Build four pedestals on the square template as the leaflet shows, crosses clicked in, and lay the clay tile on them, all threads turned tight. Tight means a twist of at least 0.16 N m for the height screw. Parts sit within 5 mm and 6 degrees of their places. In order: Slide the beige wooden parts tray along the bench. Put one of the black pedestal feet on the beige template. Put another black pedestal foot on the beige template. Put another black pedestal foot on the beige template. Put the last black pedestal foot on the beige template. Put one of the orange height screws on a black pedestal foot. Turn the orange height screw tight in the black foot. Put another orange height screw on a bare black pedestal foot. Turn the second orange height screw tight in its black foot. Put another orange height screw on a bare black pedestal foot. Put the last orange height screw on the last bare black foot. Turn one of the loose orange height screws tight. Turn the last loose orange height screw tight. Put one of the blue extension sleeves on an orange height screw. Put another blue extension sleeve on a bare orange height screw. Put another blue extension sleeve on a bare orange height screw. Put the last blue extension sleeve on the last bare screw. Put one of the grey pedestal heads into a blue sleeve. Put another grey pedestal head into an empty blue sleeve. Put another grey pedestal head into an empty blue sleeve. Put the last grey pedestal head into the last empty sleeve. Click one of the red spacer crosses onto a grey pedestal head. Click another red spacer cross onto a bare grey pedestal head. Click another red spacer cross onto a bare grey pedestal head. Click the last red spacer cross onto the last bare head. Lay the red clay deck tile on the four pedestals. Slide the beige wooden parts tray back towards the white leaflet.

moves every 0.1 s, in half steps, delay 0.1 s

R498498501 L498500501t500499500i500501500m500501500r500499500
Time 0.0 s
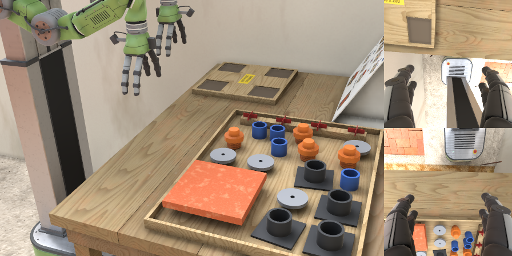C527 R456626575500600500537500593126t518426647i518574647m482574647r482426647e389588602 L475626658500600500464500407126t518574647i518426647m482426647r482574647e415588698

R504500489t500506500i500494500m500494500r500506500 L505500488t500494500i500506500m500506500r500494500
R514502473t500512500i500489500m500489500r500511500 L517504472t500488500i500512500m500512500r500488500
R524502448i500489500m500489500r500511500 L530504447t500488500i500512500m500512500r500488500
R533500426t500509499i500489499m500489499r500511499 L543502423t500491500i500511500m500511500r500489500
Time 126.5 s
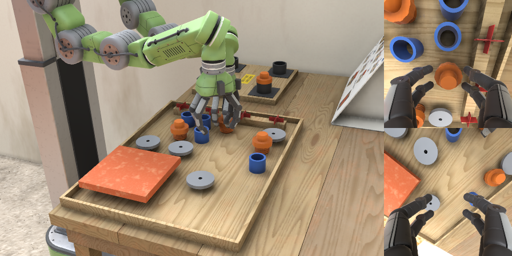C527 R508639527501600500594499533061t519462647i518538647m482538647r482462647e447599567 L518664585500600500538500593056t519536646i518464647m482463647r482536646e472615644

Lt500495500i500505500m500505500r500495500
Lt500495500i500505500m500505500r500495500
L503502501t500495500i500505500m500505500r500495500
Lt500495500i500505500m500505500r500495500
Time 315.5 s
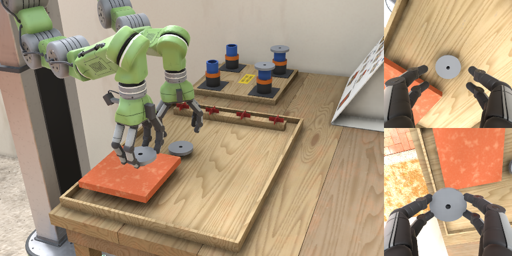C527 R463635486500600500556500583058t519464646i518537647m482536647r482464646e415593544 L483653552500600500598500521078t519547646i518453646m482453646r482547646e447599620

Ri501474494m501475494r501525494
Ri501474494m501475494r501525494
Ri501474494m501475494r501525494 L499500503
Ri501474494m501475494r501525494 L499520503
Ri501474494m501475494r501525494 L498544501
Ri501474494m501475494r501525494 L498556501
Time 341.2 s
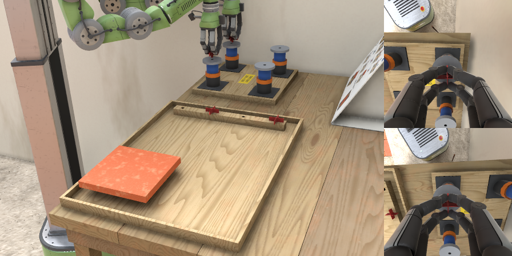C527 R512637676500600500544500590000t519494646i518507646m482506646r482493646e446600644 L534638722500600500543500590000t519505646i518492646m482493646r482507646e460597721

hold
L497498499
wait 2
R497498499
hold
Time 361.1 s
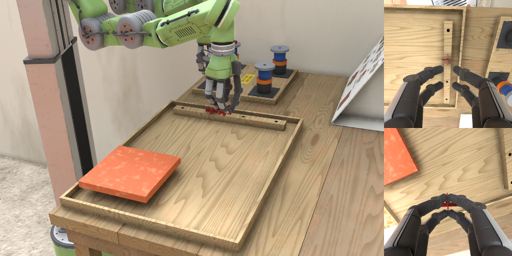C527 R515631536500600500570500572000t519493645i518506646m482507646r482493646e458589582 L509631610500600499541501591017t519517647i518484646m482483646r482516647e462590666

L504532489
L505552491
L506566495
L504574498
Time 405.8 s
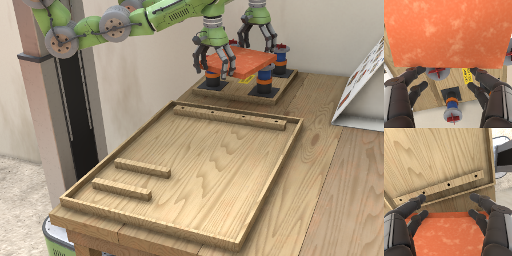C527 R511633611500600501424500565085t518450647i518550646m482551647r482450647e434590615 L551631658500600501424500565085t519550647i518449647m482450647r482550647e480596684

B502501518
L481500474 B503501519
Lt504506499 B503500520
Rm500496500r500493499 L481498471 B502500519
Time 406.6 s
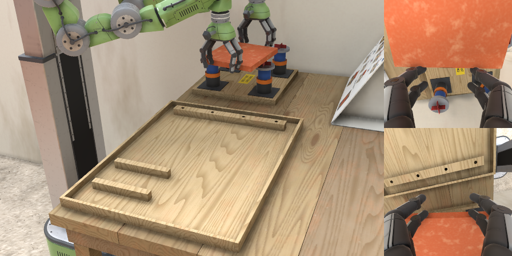C527 R518633625500600501418500557085t518450647i518550646m482551647r482450647e441589620 L553631675500600500418500557085t519551647i518450647m482450647r482550647e480596693

B500502512
B500502510
L484498468 B501501508
B501501506
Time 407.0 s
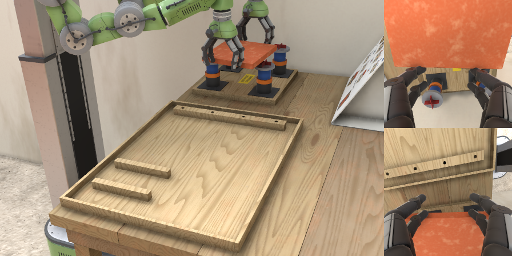C527 R519633630500600501416499554085t518450647i518550646m482550647r482449647e444589622 L553631682500600500416500554085t518551646i518450646m482450647r482550647e480596696

Li500503500 B501501505
Lt504505500 B500501504
R508480525
B500501504
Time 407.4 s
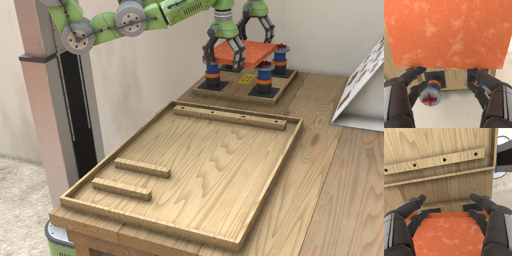C527 R520634632500600501415499553085t518450647i518550646m482550647r482449647e445590622 L553631684500600500415500553085t518551646i518450646m482450647r482550647e480596698

B501503517
Li500503500 B501504534
B501505544
B500504542
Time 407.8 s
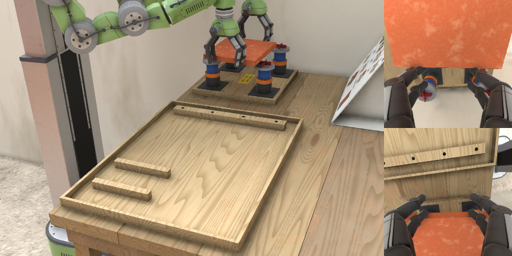C527 R522633638500600501413499549085t518450647i518550646m482550647r482449647e448590626 L552631692500600501413500549085t518550647i518449646m482450647r482550647e480596702

Rr500494499 B499502529
hold
hold
Rm500497499
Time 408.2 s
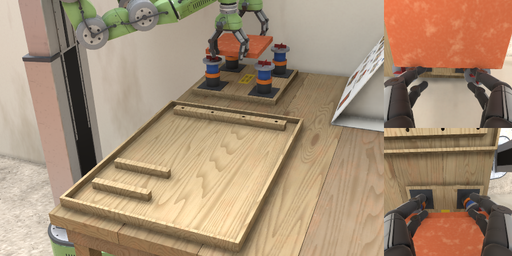C527 R526634653500600500409500542085t518450647i518550646m482550647r482449647e452590632 L551632709500600500409500541085t518551647i518450647m482450647r482550647e478596711

hold
Lt504505499
hold
hold
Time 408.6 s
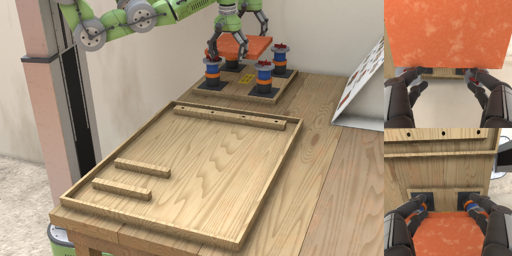C527 R525634650500600501409499542085t518450647i518550646m482550646r482449647e452590631 L550631706500600501409500541085t518551647i518450647m482450647r482550647e478596710

Rm500497500
Rr500494499
hold
L485494465
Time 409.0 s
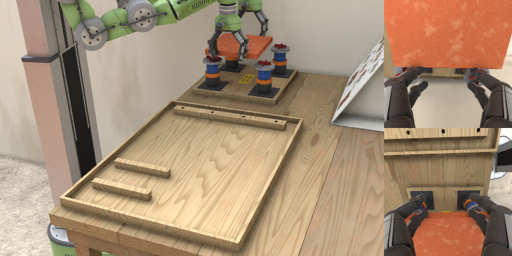C527 R525634651500600501409500542085t518450647i518550646m482550646r482449647e452590631 L551631707500600500409500541085t518550647i518450647m482450647r482550647e478596710

hold
L487496469
R508480530 L490496471
R512480534 L495498476
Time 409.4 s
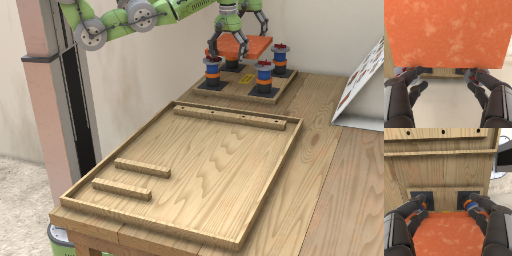C527 R525634651500600501409499542085t518450647i518550646m482550646r482449647e452590631 L551632707500600500409500541085t518550647i518450647m482450647r482550647e478596710

R516482541m500497500 L503502483e514492502
R521484548 L508508489e515488504
R523486551 L510508493492508502500e515484504
R525484550506506495500 L510508493e517488503
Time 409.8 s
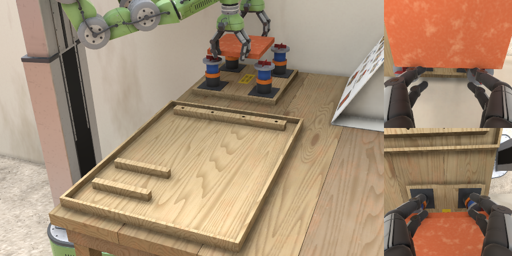C527 R528635654500600501409499542085t518450647i518550646m482550647r482449647e455589633 L554633710500600500409500541085t518551647i518450647m482450647r482550647e480595711

R520482546 L505504488t504505499e514488502
R515480539 L499502480
R509478531 L492498475
L487496469
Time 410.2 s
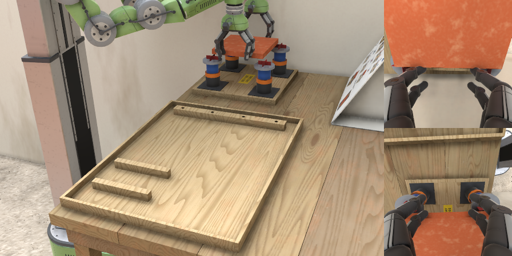C527 R532636659500600501410499543085t518450647i518550646m482550647r482449647e459589636 L558636715500600500410500543085t519551647i518450647m482450647r482550647e483593713

Rr500495499
hold
hold
hold
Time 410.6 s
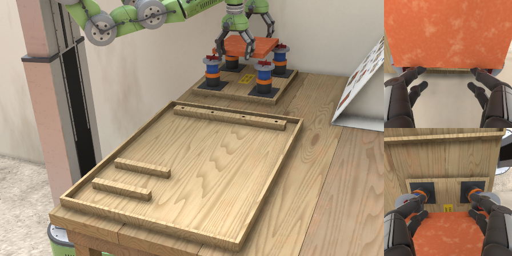C527 R532636659500600501410500543085t518450647i518550646m482550647r482450647e459589636 L558636715500600500410500543085t519551647i518450647m482450647r482550647e483593714

Li500502500
R502476523
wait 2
R502478523 L486494467
R503480525 L487496469
R504482527
L485498469
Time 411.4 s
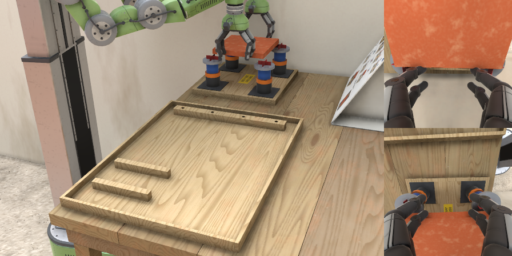C527 R532636660500600501410499543085t518450647i518550646m482551647r482450647e459589636 L559636715500600500410500543085t519551646i518450647m482450647r482550647e483594714

R502478526
Lt504504500
hold
Li500501499
L486494467
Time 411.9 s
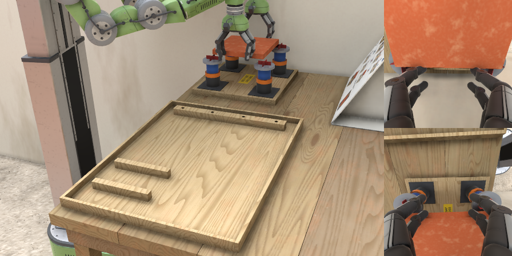C527 R532637660500600501410500543085t518450647i518550646m482551647r482450647e459589636 L559637716500600500410500543085t519551647i518450647m482450647r482550647e483594714

Lt503504499
hold
R502476523
Rr500494500
R502478523
L486496467i500502500
R502480523 L486498467t504505499
R502482523r500495499 L486498467
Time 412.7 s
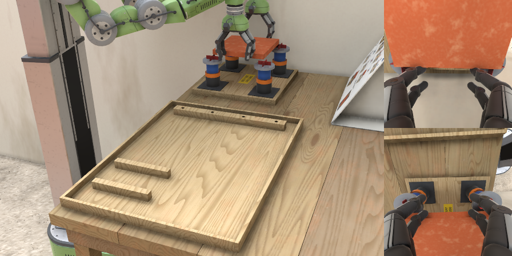C527 R532637660500600501410500543085t518450647i518550646m482550647r482449647e459589636 L559637716500600500410500543085t518550647i518449646m482450647r482550647e483594714

R502484523 L486500467
R502486523 L486502467
R502488523 L485506465
R502488523r500495498 L485506465
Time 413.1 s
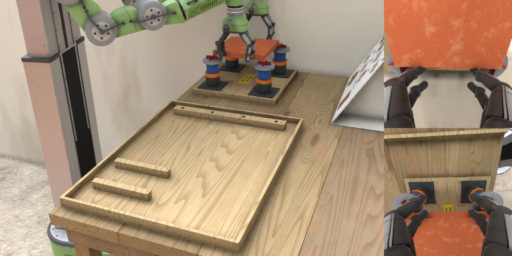C527 R532638660500600501410500543085t518450647i518550646m482550647r482449647e459590636 L559638716500600500410500543085t518551647i518450647m482450647r482550647e483595714

R502488523 L483506466
R502488523 L484506468
R502490523 L484506468
R502490523 L486506467
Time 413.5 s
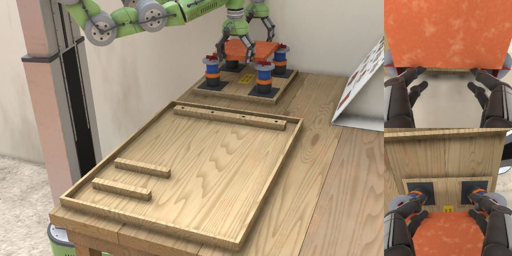C527 R532641660500600501410500543085t518450647i518550646m482551647r482450646e459592636 L559641716500600500410500543085t518551647i518450647m482450647r482550647e483596714

R502488523 L485508465t504504499
R502490523 L485510465
Rm500498500 L486510467
Li500501500
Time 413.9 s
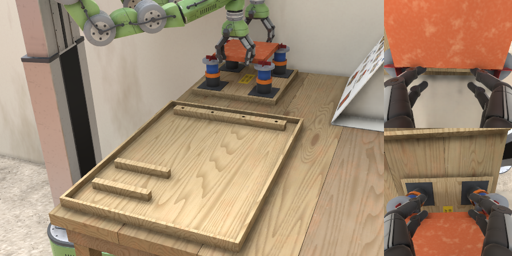C527 R532642660500600502410499543085t518450647i518550646m482550646r482449646e459593636 L559641716500600500410501543085t518551646i518450646m482450647r482550647e483597714

hold
Rr500495500
Rr500495500 Lt504503500
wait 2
R501488515502504499500 L488508475i500500501
R497486508r500496500 L491506482496504502500
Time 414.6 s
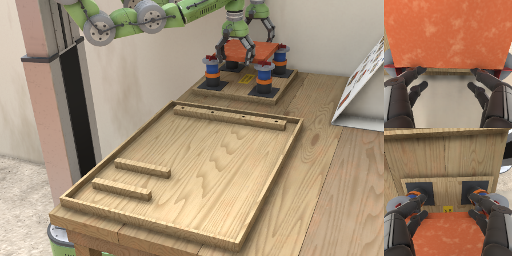C527 R532642660501600502410500543085t518450647i518550646m482550646r482449646e459593636 L559641716500600499410501543085t518551646i518450646m482450647r482550647e484597714

R494486501499502498500m500499501r500496500 L495504489t504503501
R490484494499502498500r500497500 L498504496500502500500t503502501
R489486487 L499502503503500501500i500499500
R490488485498502501500m500501500r500499500 L502496508504500498500t502500500i500498500
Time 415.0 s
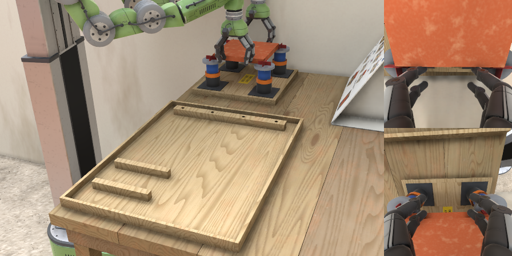C527 R531641660500600501410500543085t518450647i518550646m482548647r482446647e458592636 L560642716500600498410500545086t521553647i518451647m482450647r482550647e484597714

R492482488m500502499r500503500 L501478506t499499500
R496468495 L499462503t498498500
R496462497r500504500 L498452501t496498500
R497464495500502500500 L496456497500502500500
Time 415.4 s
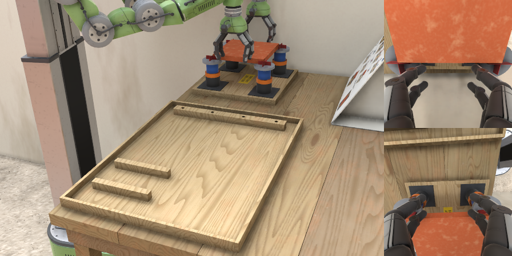C527 R530637658500600500410500544085t518450647i518550646m482550647r482447646e458590635 L560638717500600500410500545087t521552647i518449647m482450647r482550647e485595715

R501476475500508500500 L496470482500508500500
R506490448500514500500 L494486461500514500500
R511498417500524500500 L492496437501522502500
R510500393500532500500 L487498419500530500500
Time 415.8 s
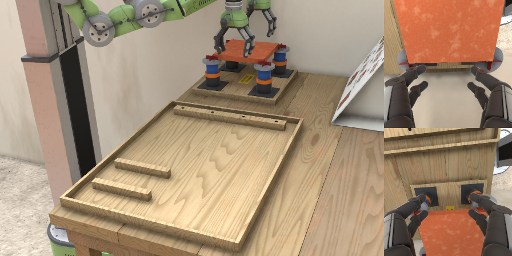C527 R531632653500600500413500549085t518450647i518550646m482551646r482449647e458587633 L560632714500600499413501549086t519551647i518449647m482450647r482550647e485591713

R506500377500536500500 L482498409500536500500e491496460
R501498370500538500500 L478498404500538500500
R495498371500538500500 L474496406500540500500
R489500372500538500500 L470500408500540500500
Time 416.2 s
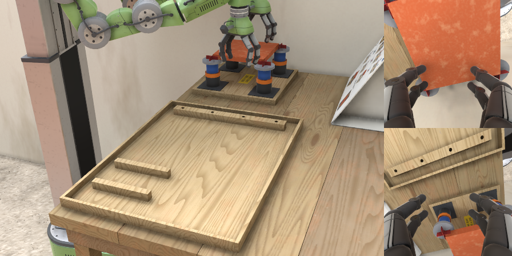C527 R533632629500600501427500569085t518450647i518550646m482551646r482449647e458588622 L557632696500600500427500569086t519551647i518449647m482450647r482550647e483590705

R482500373500538500500 L469498409500538500500
R478498373498538501500 L466498408500538500500
R471498376498540501500 L462496409498538501500
R465498379498540501500 L460498413498538501500
